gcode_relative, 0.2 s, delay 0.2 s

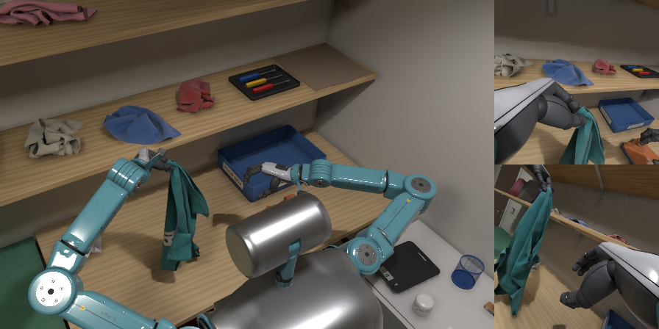R 464 -195 333, 30 51 -81, 79 34 51, 47, tips 15 16 125, 21 78 125, 4 78 125. L 512 66 502, 5 -75 -66, -100 -8 1, 0, tips 14 -40 125, 21 -52 126, 3 -49 126. Base. Camera -373 408 1311, 63 -43 -65, -54 -84 4

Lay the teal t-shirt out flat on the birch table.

T1 G91 G1 X4.4 Y2.9 Z-2.8 A2.4 B4.4 C-1.2 S47.6
T2 G91 G1 X1.0 Y0.0 Z0.6 A0.0 B0.0 C1.3 S0.0
